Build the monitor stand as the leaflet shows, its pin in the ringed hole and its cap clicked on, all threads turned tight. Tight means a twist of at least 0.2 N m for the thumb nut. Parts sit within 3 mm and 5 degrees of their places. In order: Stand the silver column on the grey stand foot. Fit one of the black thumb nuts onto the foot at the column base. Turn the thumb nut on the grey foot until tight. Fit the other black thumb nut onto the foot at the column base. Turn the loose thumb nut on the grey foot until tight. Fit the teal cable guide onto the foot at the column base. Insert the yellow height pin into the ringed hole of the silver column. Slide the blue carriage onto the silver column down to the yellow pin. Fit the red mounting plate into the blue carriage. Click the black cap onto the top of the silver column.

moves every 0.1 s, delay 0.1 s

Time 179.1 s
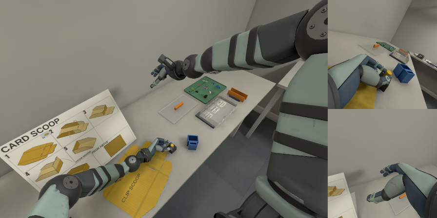C546 R489587373429570502502499600067t513499605i520579606m505579605r492534555e554516296 L507664343596526506506500400004t513474604i514451606m505463558r492466551e434609274 E476546

Lm500500497r500500498
hold
hold
Lm500499498r500499498
L501499498
hold
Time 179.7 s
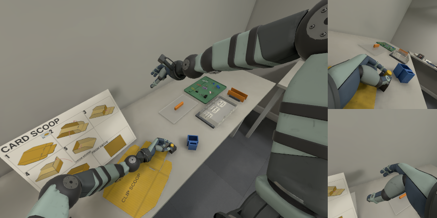C546 R489587373429570502502499600067t513499605i520579606m505579605r492534555e554516296 L507664343596526506506500400004t513474604i514451606m505463554r492466548e434609274 E476546

hold
Lt501493498i501508497r500499499
Lt500498499i500503499r500499500
Lt500501500i500499500r500500501
Lr500501501
Lt500501500
Lt500501500i500500499
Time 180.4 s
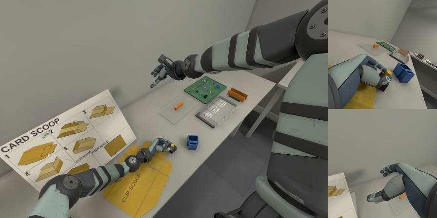C546 R489587373429570502502499600067t513499605i520579606m505579605r492534555e555516296 L508664343596526506506500400006t513475604i514449606m505462553r492465548e434609274 E476546

Lt500503500i500498499
Lt500507500i499491499m500501502r500500502
Lt500509500i499487499m500502504r500501504
Lt500507500i499491500m500502506r500501505
Lt500503500i500497500m500501506r500501505
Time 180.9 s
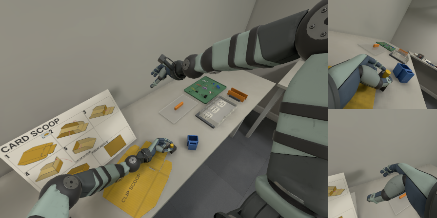C546 R489587373429570502502499600067t513499605i520579606m505579605r492534555e554516296 L508664343596526506506500400015t513480604i513442605m505463555r492466550e434609274 E476546

Lm500499505
Lr500500502
L500499499m500499502
L501499499r500500501
hold
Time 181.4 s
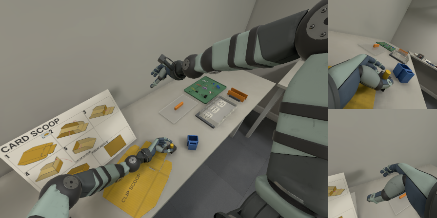C546 R489587373429570502502499600067t513499605i520579606m505579605r492534555e554516296 L508664343596526506506501400020t513484604i513438605m505463562r492466555e434609274 E476546

L501499499
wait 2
Lt500499500
Lt500496500i499503500
hold
Lt500496500i500503500
